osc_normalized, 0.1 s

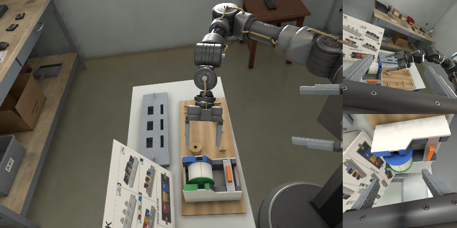R 492 -290 1030, 42 59 -69, -89 43 -18, 90. L 348 -90 1288, 59 -75 -29, -68 -66 31, 110. Camera 704 133 1738, -19 -63 -75, -90 42 -13

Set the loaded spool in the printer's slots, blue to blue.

[-0.030, -0.038, 0.079, 0.000, 0.000, 0.000, -0.64, 0.000, 0.000, 0.000, 0.000, 0.000, 0.000, -1.00]
